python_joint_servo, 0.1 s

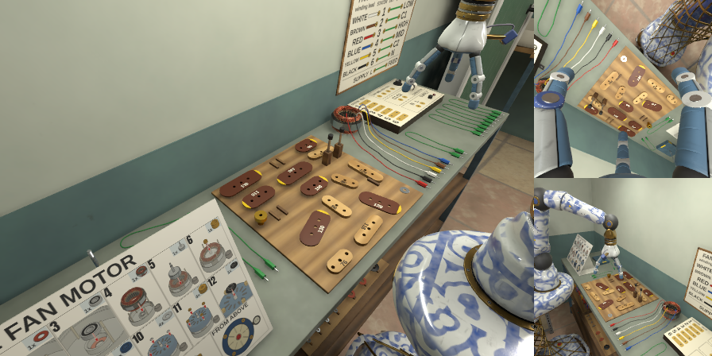R joints 79 11 28 102 -5 68 -139, 298 -329 332, 0 0 -100, 0 100 0, 142, tips 0 -81 147, 70 41 147, -70 41 147. Torso joints 583. Base. Camera 249 455 632, 43 -62 -65, -82 -58 0
arm.servo_j([1.371, 0.186, 0.485, 1.785, -0.093, 1.193, -2.430])
arm.gripper.move(0.142)
arm.move_thumb(0.000, -0.081, 0.147)
arm.move_index(0.070, 0.041, 0.147)
arm.move_middle(-0.070, 0.041, 0.147)
torso.move(0.583)
base.move(0.000, 0.000, 0.000)

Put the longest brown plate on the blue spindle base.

arm.servo_j([1.312, 0.199, 0.506, 1.769, -0.103, 1.199, -2.347])
arm.gripper.move(0.126)
arm.move_thumb(0.000, -0.069, 0.147)
arm.move_index(0.060, 0.035, 0.147)
arm.move_middle(-0.060, 0.035, 0.147)
